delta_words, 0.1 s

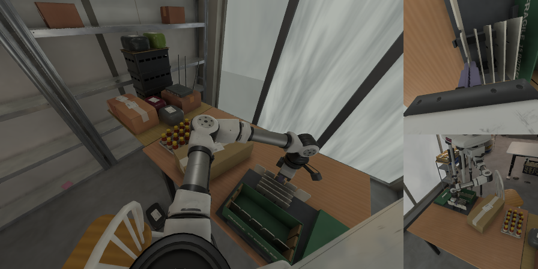R 363 564 330, 0 100 0, -68 0 -74, 2. Base. Head -21 41. Camera 668, 0 66 75, 100 0 0

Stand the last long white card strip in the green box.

R left 1 up 43 near 1 close 2 B500500500 E501500
